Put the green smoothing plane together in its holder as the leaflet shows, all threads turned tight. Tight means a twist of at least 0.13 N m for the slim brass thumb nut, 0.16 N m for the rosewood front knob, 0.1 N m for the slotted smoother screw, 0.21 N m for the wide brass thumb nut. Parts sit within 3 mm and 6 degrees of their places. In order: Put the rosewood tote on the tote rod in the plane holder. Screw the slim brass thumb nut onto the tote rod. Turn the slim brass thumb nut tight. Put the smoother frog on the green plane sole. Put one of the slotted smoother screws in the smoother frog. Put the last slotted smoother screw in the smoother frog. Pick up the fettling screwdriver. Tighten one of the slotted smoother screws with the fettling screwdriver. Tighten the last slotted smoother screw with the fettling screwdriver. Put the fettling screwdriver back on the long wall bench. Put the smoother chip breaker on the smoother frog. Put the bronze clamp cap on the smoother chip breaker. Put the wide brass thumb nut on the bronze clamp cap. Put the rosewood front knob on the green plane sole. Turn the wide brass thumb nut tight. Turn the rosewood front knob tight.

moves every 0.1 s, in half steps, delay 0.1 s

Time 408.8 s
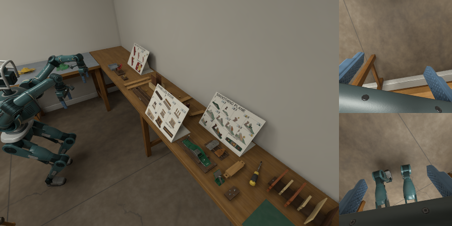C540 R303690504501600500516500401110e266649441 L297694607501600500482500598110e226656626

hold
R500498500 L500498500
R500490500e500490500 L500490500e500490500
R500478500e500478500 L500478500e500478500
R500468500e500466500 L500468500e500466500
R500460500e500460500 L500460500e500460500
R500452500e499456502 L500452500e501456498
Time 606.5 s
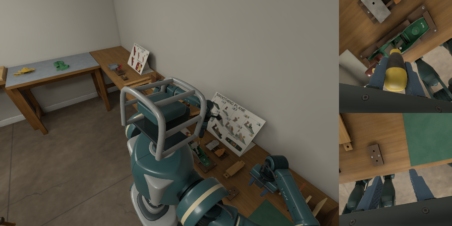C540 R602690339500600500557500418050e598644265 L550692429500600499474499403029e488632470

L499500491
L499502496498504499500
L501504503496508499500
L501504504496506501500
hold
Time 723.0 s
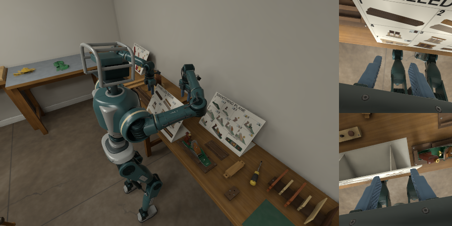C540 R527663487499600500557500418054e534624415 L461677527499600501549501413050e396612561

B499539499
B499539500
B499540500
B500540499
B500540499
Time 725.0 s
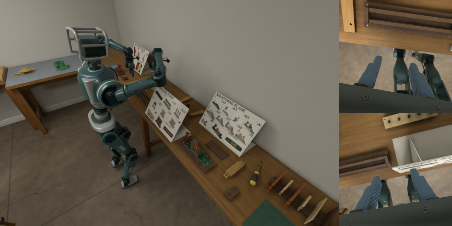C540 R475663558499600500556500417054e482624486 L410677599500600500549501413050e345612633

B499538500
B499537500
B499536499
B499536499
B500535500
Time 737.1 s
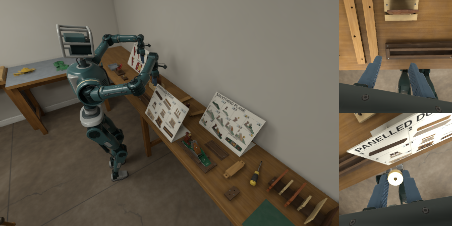C540 R471662527500600501536501407027e451625458 L434661635500600500535500406050e359613642

B499483492
B499487494
B500491496
B500494497
hold
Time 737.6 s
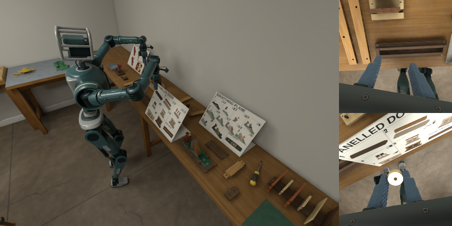C540 R474662515500600501533501406027e452625446 L440661624500600500532500405050e365613633

B503497498
B509492495
B515486491
B519481488
B524477486
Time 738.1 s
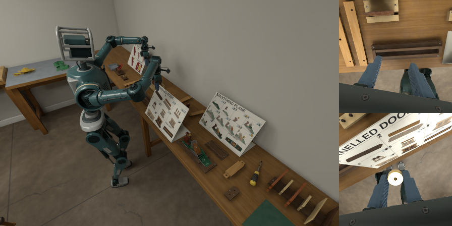C540 R478661511500600500532500405027e455625442 L446661620501600500531499405050e372613631

B528473483
B531470481
B534467479
B536465477
B538464476
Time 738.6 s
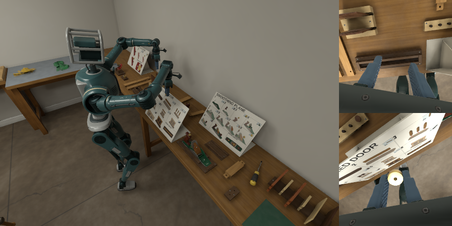C540 R500662490500600501524501403027e474625421 L476661601500600500524500403050e407613616

B539463477
B538463477
B537463477
B536465477
B534468479
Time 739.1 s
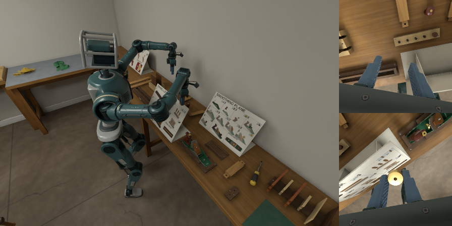C540 R522662466500600501516501401027e488625402 L507662579500600500516500401050e436613601

B531471481
B527474484
B523478486
B518482489
B513487492
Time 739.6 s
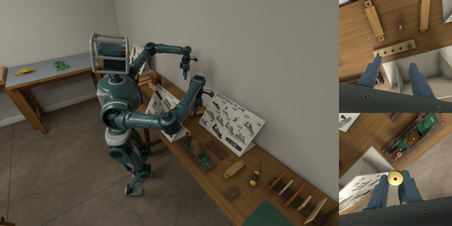C540 R539662444500600501509501400027e501625382 L532661557500600500509500400050e462613585

B508492495
hold
hold
L499504502500500500504
L501528503
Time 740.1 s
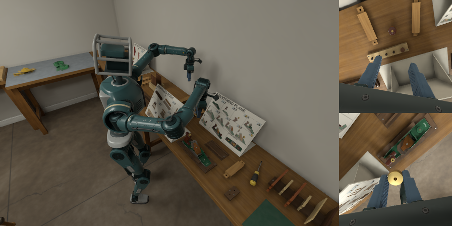C540 R543662439500600501508501400027e503625378 L538661552500600500507500400050e468613580

L505556504
L508584507
L510600508
L510608508
L509610510e514536503
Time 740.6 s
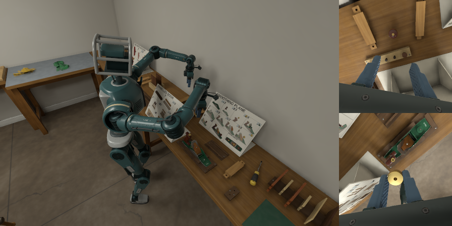C540 R542662439500600501508501400027e503625378 L540682554500600500507500400054e471622582

L509610510e518534498
L510608508
L508606507
L506598506
L503574503
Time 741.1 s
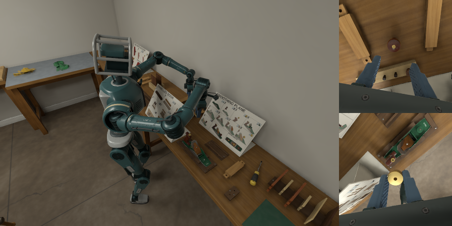C540 R543662439500600501508501400027e503625378 L542709556500600500507500400054e475630581

L502550501
L501526498
L500508500
hold
hold
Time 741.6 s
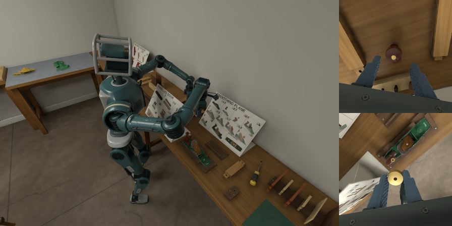C540 R543662439500600501508501400027e503625378 L542721556500600500507500400054e478636580

hold
hold
L503500499
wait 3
L499516502498500499496
L500532506
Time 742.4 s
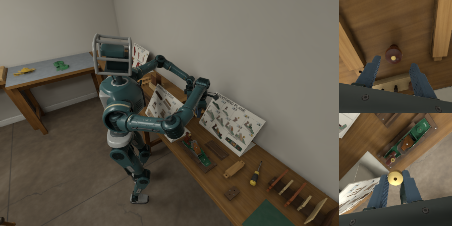C540 R543662439500600501508501400027e503625378 L543721556500600500507500400054e478636580

L500544506
L500544500500502500500
L500538500
L500528500
L500516500
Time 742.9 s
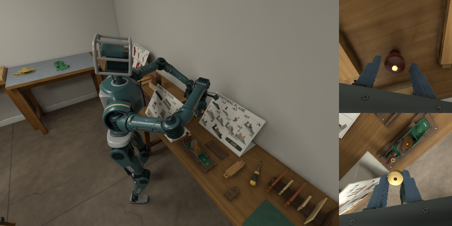C540 R543662439500600501508501400027e503625378 L543731557500600500506499400050e480641579

hold
hold
hold
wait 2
L500500500500500500492
hold
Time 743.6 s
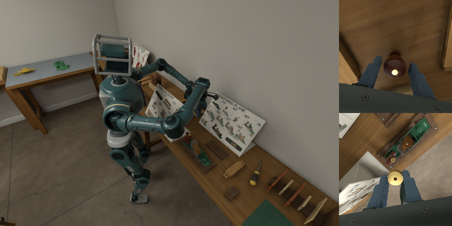C540 R543662439500600501508501400027e503625378 L543733557500600500506500400048e480642579

hold
L500500500500500500492
hold
L500500500500500500492
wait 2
L500474500e500480500
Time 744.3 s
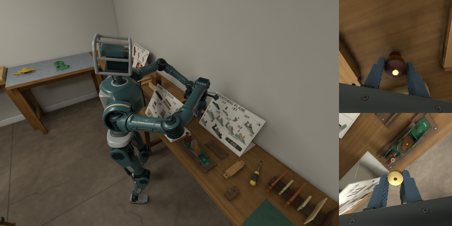C540 R543662439500600501508501400027e503625378 L543733557500600500506500400038e480642579

L500444500e491468507
L500418500e483458511
L498404499e481458512
L496396499e479458512
L494396498e480460510
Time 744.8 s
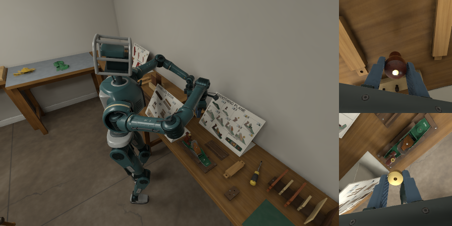C540 R542662439500600501508501400027e503625378 L543717557501600500506499400038e477634581

L492396497e481458506
L489396494
L487396493
L488398492
L488396492
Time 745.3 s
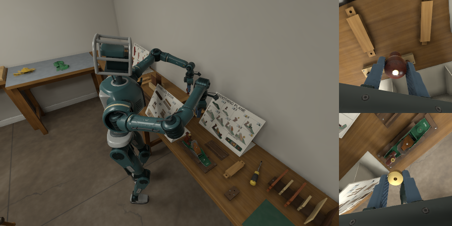C540 R543662439500600501508501400027e503625378 L540688556501600499506499400038e470623583

L488398492
L489402494502500501500e491460488
L489410494e493460485
L491430495
L495452496
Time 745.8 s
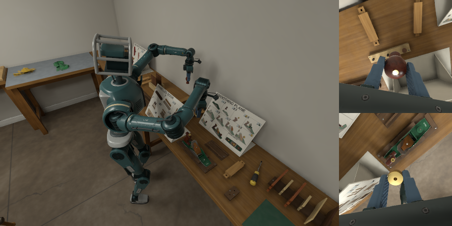C540 R542662439500600501508501400027e503625378 L537659553501600500506500400038e467612581

L499476497
hold
L500500500
hold
B501499500
B501498500
